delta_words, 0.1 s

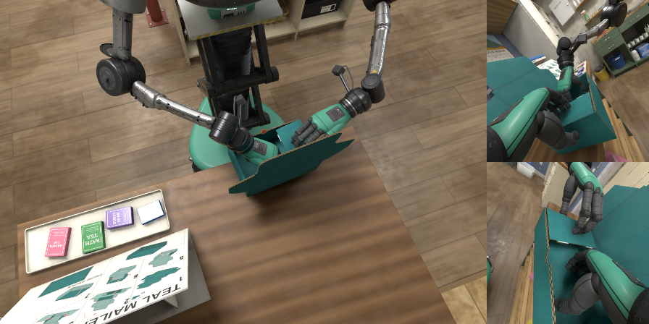R 66 781 312, 1 100 0, 98 -1 -20, 63, tips 14 7 124, 20 84 125, 4 85 125, -13 86 122, -28 88 109. L 179 727 360, -40 88 -24, 74 47 48, 49, tips 14 -16 124, 21 -80 125, 4 -80 125, -13 -78 122, -27 -79 109. Base. Camera 1598, 1 93 37, 100 -1 0

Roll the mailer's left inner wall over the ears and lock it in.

R left 3 down 14 away 1 tipright 1 close 3t501503501i500500500m500500500r500500500l500500500 L left 2 down 10 near 1 tipaway 8 tipright 12 close 5t501496500i500500500m500501500r500500500l500500500
